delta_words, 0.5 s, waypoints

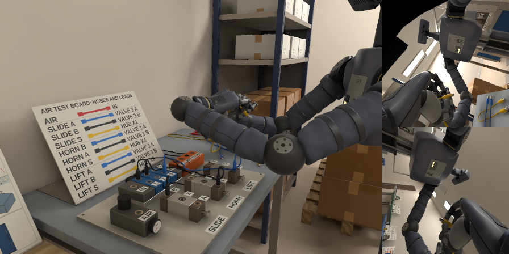R 189 199 944, -5 2 -100, 76 -64 -6, 0, tips 18 35 106, 19 55 107, 6 45 63, -10 43 56, -22 41 51. L 159 197 915, 49 52 70, -76 64 6, 12, tips 18 -28 107, 17 -67 108, 6 -44 74, -10 -41 66, -21 -39 59. Base. Camera 1251, 0 25 97, 100 0 0

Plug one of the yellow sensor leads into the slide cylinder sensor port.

R right 0t503518491i504481485m500500500r500499500l501500500 L right 20 up 2 away 24 tipnear 1t500500500i500500501m500500500r500500500l500500499 B500500500
